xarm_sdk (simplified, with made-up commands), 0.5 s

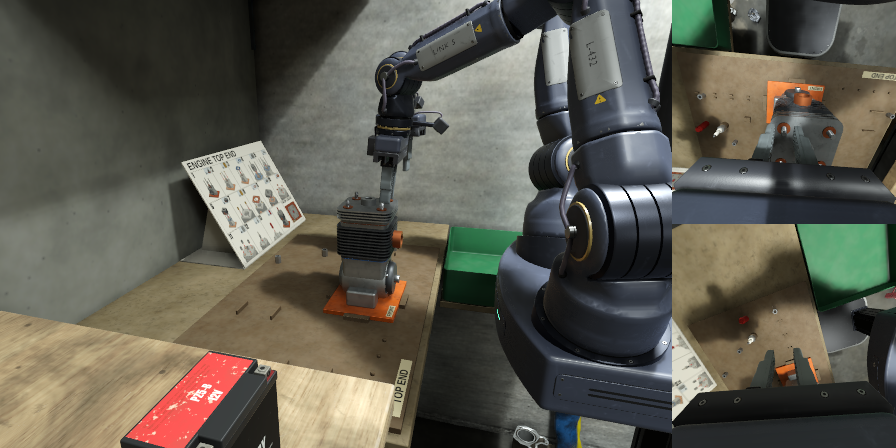R 409 -292 1051, 0 0 -100, -97 24 0, 26. L 398 -84 1028, 8 0 -100, 0 100 0, 26. Base. Camera 242 742 1242, 29 -91 -31, -95 -30 -1
right.set_servo_cartesian([409.1, -292.1, 1050.9, 179.9, 0.2, -104.1])
right.set_gripper_position(202)
left.set_servo_cartesian([397.9, -83.9, 1028.4, 179.9, 4.3, -179.9])
left.set_gripper_position(201)
base.move(0.0, 0.0, 0.0)

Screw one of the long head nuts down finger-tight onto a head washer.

right.set_servo_cartesian([478.0, -275.4, 1031.7, 180.2, -0.2, -91.2])
left.set_servo_cartesian([399.0, -56.6, 1065.5, 180.3, 3.8, -176.0])
left.set_gripper_position(202)
base.move(0.1, 0.0, 0.0)
